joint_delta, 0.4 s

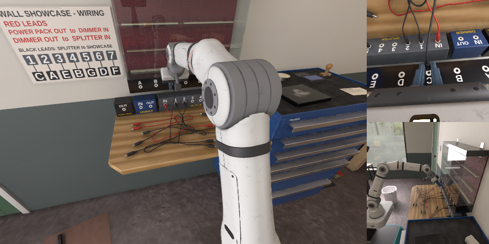R joints -10 20 79 -2 44 4, 732 110 163, 59 7 -80, -13 99 0, 12. Torso joints 283. Base. Camera 11 140 480, 80 -9 -59, -11 -99 0

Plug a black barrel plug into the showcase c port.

R500513481501506499488 B500500500
